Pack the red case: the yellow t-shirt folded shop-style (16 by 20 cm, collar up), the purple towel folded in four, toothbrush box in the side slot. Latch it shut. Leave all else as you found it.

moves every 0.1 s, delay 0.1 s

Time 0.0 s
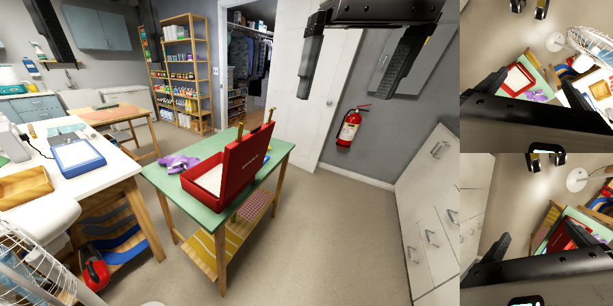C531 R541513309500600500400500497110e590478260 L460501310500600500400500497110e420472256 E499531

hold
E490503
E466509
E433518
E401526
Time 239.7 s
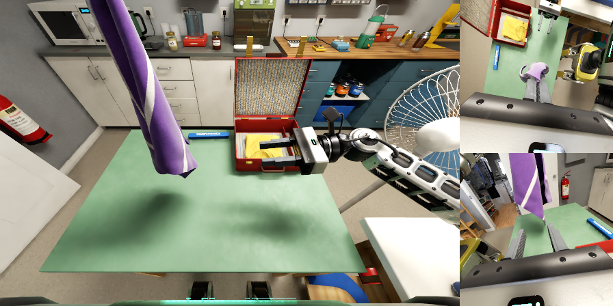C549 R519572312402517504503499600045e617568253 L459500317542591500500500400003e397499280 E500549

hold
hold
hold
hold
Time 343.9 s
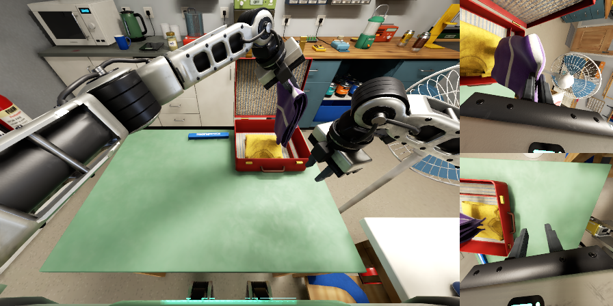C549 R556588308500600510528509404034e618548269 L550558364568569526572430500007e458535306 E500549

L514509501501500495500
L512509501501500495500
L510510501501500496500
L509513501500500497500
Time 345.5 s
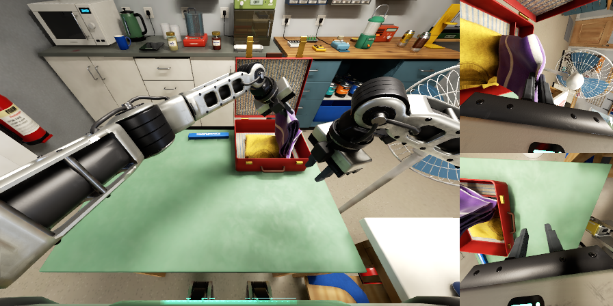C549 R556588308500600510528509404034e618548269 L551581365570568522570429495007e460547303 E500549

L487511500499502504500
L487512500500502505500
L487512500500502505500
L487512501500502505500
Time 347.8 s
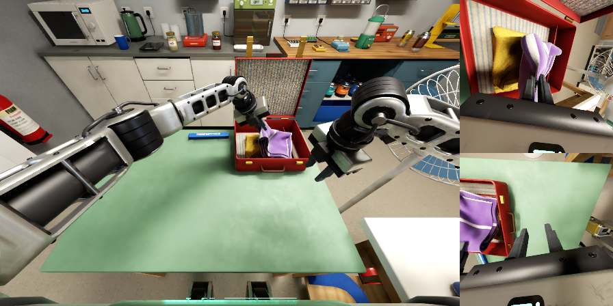C549 R556588308500600510528509404034e618548269 L532599366553584516585448490007e454549304 E500549

L488512500500500507500
L488512500500500507500
L487513501500500508500
L488513501500500508500
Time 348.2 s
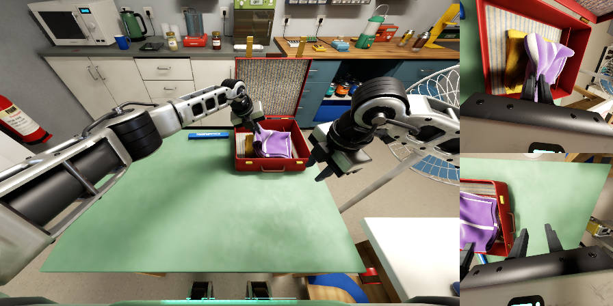C549 R556588308500600510528509404034e618548269 L526604366544589516590458490007e455549304 E500549

L488513500501500508500
L488513500501499508500
L487513500500499508500
L489512500500499508500
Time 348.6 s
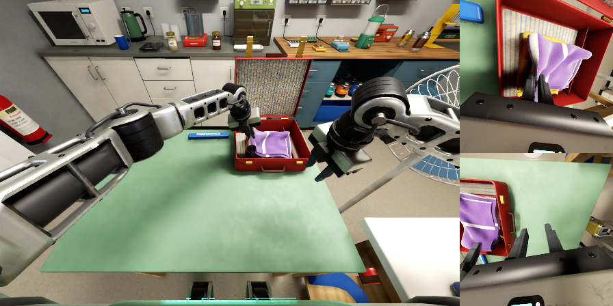C549 R556588308500600510528509404034e618548269 L521610366533593517594468490007e455550304 E500549

L491510500500499507500
L493508500500500505500
L494506500500500504500
hold
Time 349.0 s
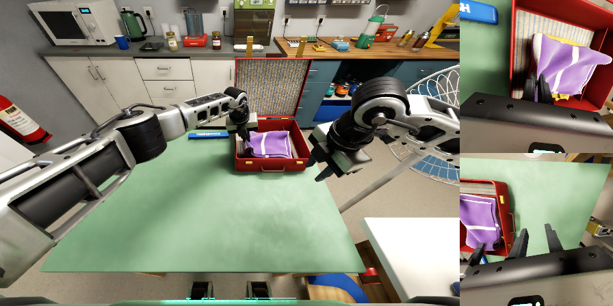C549 R556588308500600510528509404034e618548269 L517614367525595517597477491007e457550303 E500549

L499501500
hold
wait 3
L500500500500500500517
hold
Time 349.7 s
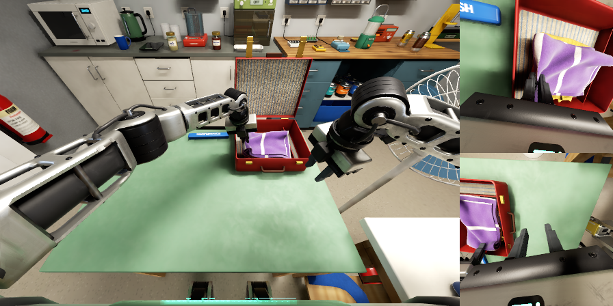C549 R556588308500600510528509404034e618548269 L517615366524596517597478491007e457550303 E500549

hold
hold
hold
hold
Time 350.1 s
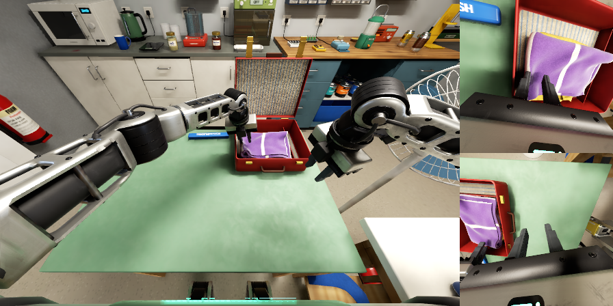C549 R556588308500600510528509404034e618548269 L517615366524596517597478491024e457550303 E500549

hold
hold
L498499500501500502500
L497498500501499505500
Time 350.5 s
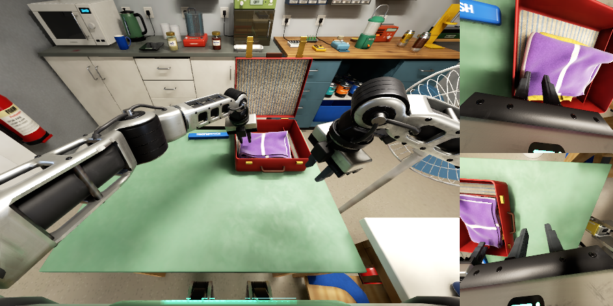C549 R556588308500600510528509404034e618548269 L517615366523596517597478491024e457550303 E500549

L496496500500498508500
L495492500500498509500
L495486499501498508500
L496482498501498507500
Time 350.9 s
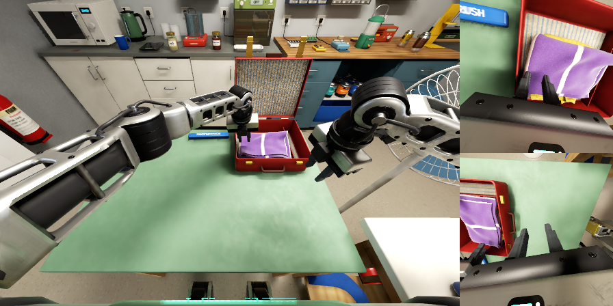C549 R556588308500600510528509404034e618548269 L515613367513597518599488493024e460548303 E500549

L497481497500498505500
L499481497500498503500
L498482498500497501500
L498485498500497501500
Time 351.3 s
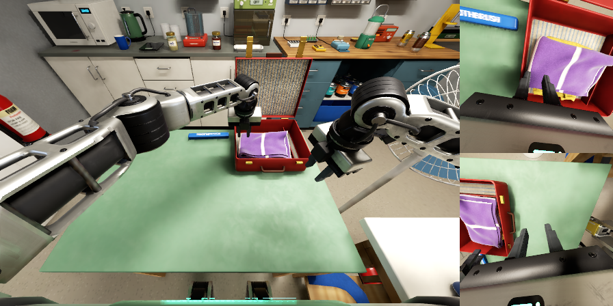C549 R556588308500600510528509404034e618548269 L514604365505598520600496496024e460543304 E500549

L499489498
L500492498499499500500
hold
hold
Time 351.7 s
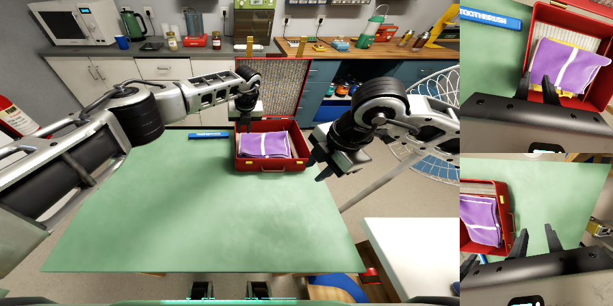C549 R556588308500600510528509404034e618548269 L513599364504598519600496499024e458540305 E500549

L500500500
hold
L500499500501500500531
L497498500501497500500
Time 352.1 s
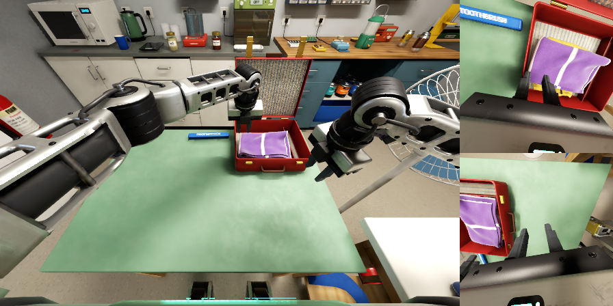C549 R556588308500600510528509404034e618548269 L513599364504598519600496500027e458540305 E500549

L493497501501494499500
L489495501502492499500
L487493501503489499500
L484493501503487498500
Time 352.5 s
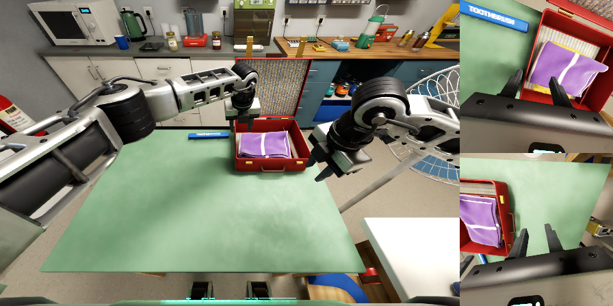C549 R556588308500600510528509404034e618548269 L509597365503597522599495509055e454539306 E500549

L482494502503486498500
L481494503503485498500
L481495502503485498500
L481495502504485498500
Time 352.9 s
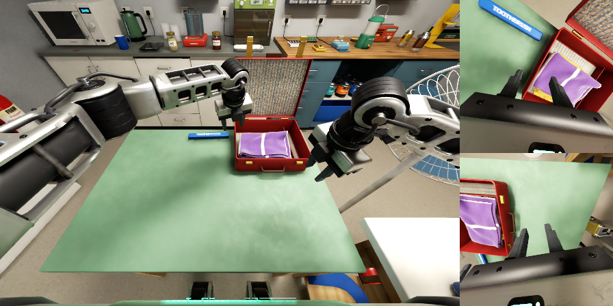C549 R556588308500600510528509404034e618548269 L501594366500596528594490533055e443538307 E500549

L481496502504485498500
L481498503503485498500
L481499503503485497500
L481500503503485496500
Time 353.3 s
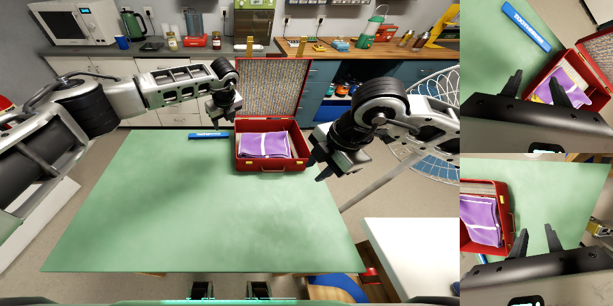C549 R556588308500600510528509404034e618548269 L492593367496594533583485554055e436538306 E500549

L482500503502486494500
L482501505502486494500
L481503506502486494500
L482504507502486493500
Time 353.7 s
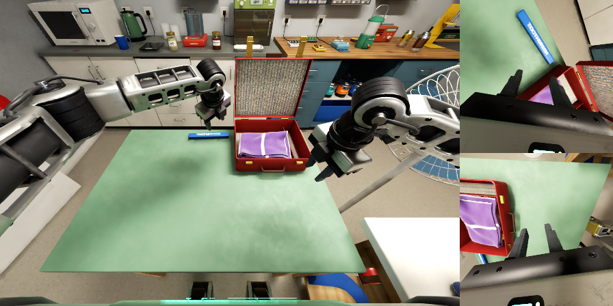C549 R556588308500600510528509404034e618548269 L484593369497593536568476570055e429539305 E500549

L481504509503486493500
L481505509503487494500
L481506509502487494500
L481506511502486494500
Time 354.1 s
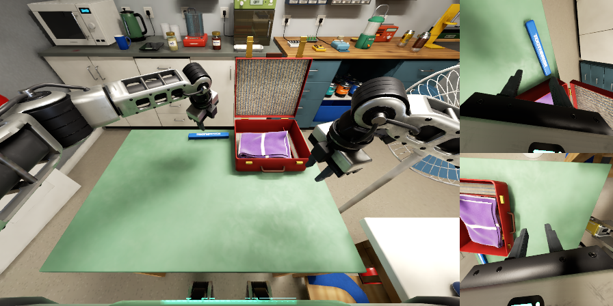C549 R556588308500600510528509404034e618548269 L477595372499592539551468579055e424541303 E500549

L481507511503486493500
L480508511503486493500
L479509511502486494500
L478513513501486494500
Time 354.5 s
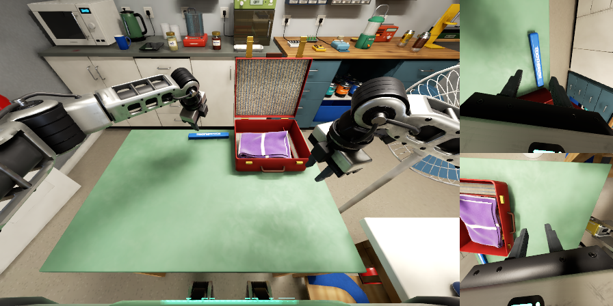C549 R556588308500600510528509404034e618548269 L468598377499591542529460587055e420544302 E500549

L479518513500487494500
L480521513500488494500
L482522512500489495500
L486518510501492496500
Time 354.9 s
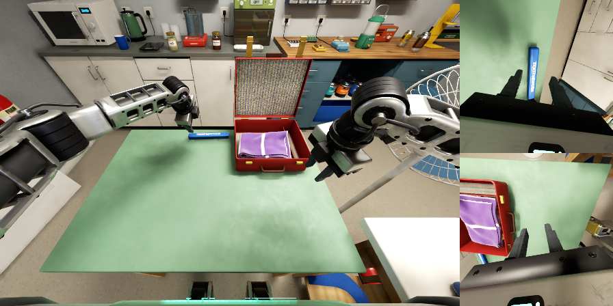C549 R556588308500600510528509404034e618548269 L458608384499591542506458591055e419549300 E500549

L491513507501494497500
L495507504
hold
hold
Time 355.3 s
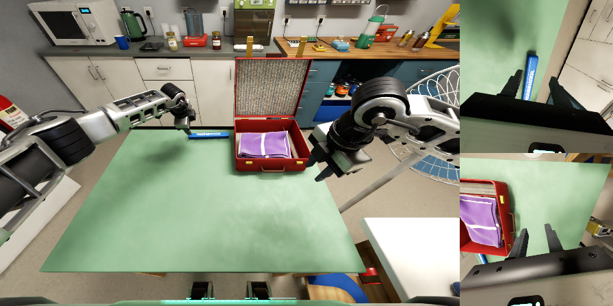C549 R556588308500600510528509404034e618548269 L455611386500591542499458591055e420551300 E500549

hold
L499500504496500498492
L500500509492500496500
L501500511491500495495
L501500509492499495500
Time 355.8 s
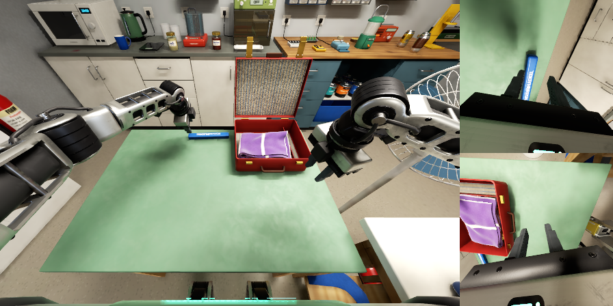C549 R556588308500600510528509404034e618548269 L455612388503594535498465594042e429550303 E500549

L501500505495499497500
L500501501498500499500
L499500500
hold
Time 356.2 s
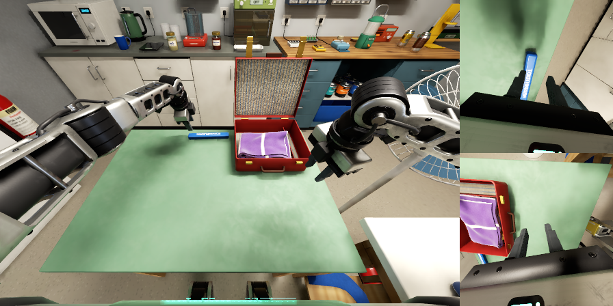C549 R556588308500600510528509404034e618548269 L455612390507595529496471596042e435548304 E500549

hold
R500505500e500505500 L500505500e500505500
R500513500e500513500 L500514500e500513500
R500521500e500520500 L500521500e501519500
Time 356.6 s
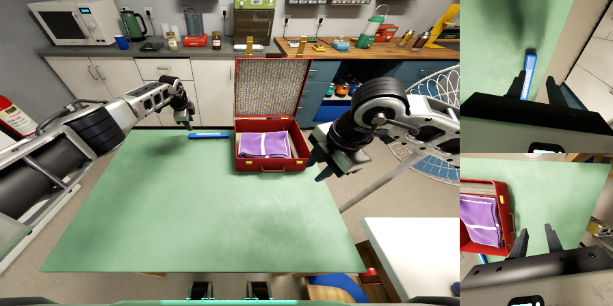C549 R556588308500600510528509404034e618549269 L455612390507595529496471596042e435549304 E500549

R500524500e500522499 L500524501e503521500
R500523500e500521500 L500523500e502521500
R501520500e500519500 L500520500e500520500
R500514500e500518501 L500514500e497517500
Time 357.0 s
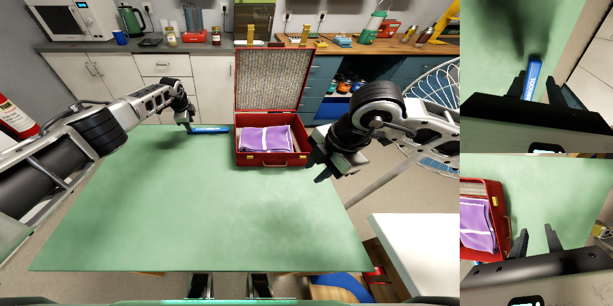C549 R556589308500600510528509404034e618549268 L455613390507595529496471596042e436550304 E500549

R500506500e500510502 Le496510500
hold
hold
hold
